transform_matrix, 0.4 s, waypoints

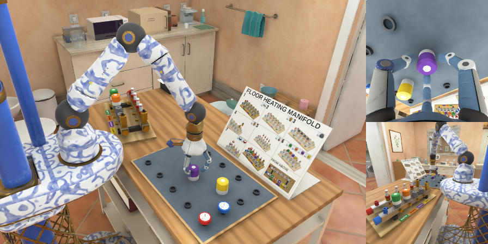R 418 -237 56, 1 0 -100, 91 42 1, 53, tips 0 -35 147, 30 17 147, -30 17 146. Base. Camera -97 -944 801, 47 71 -52, 84 -54 1
matrix: -0.423 0.906 0.005 0.418 0.906 0.423 0.005 -0.237 0.002 0.007 -1.000 0.056; gripper: 0.053; thumb: 0.000 -0.035 0.147; index: 0.030 0.017 0.147; middle: -0.030 0.017 0.146
base: 0.000 0.000 0.000

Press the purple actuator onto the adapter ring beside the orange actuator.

matrix: -0.430 0.903 0.002 0.418 0.903 0.430 0.011 -0.236 0.009 0.007 -1.000 0.057; gripper: 0.038; thumb: 0.000 -0.027 0.147; index: 0.022 0.012 0.147; middle: -0.025 0.015 0.146
